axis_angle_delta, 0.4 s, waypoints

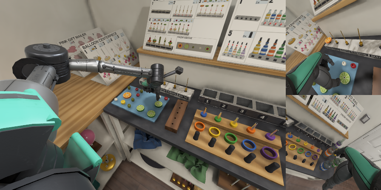R 441 -177 282, 0 0 -100, 100 0 0, 96, tips 15 -12 123, 21 106 124, 4 106 125, -13 107 122, -28 104 102. L 521 361 75, 7 -4 -100, -53 -85 -1, 30, tips 15 -16 124, 15 -78 125, 6 -43 74, -10 -40 66, -21 -39 60. Base. Head 41 35. Camera 125 57 514, 53 53 -66, 65 -76 -9

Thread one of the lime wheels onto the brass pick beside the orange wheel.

right position: 0.0 0.0 0.0
left position: -1.1 -2.5 -0.5; rotation: -0.53 0.81 -0.25 0.4; thumb: 0.0 0.0 -0.1; index: 0.0 0.0 0.0; middle: 0.0 0.0 0.0; ring: 0.0 0.0 0.0; little: 0.0 0.0 0.0
base: 0.0 0.0 0.0
